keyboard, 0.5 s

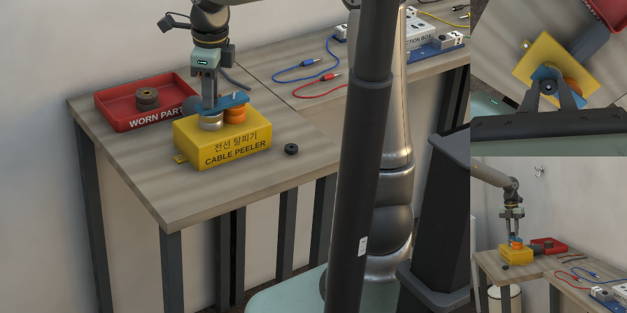R -40 786 1305, 0 100 0, 22 0 98, 27. Camera 911, 1 58 82, 100 -1 0

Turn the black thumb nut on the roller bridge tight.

> e1 z11
